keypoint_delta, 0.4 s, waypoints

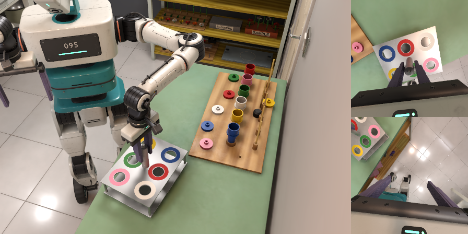R -489 738 805, 0 100 0, -98 0 -21, 128. L -115 909 708, 1 100 0, -62 0 -79, 36. Base. Camera 1055, -1 72 70, 100 1 0

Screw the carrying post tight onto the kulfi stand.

R499500500 L501500500542501489454501511 B500500500
